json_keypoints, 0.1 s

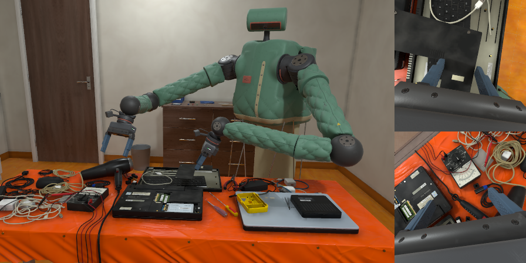R 945 -98 171, 49 18 -85, 35 -94 0, 110. L 603 47 78, 32 -35 -88, -73 -68 0, 63. Camera 1463 961 530, -66 -71 -23, -74 68 2
{"right": {"points": [885.7, -119.4, 273.6, 922.2, -36.9, 171.2, 967.1, -158.9, 171.4]}, "left": {"points": [564.2, 88.9, 183.5, 572.0, 18.7, 77.9, 633.3, 75.2, 77.7]}}

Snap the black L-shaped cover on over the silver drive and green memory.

{"right": {"points": [885.9, -119.1, 273.5, 922.4, -36.7, 171.0, 967.2, -158.7, 171.3]}, "left": {"points": [600.3, 94.1, 187.8, 628.3, 30.5, 82.2, 670.1, 98.0, 82.5]}}
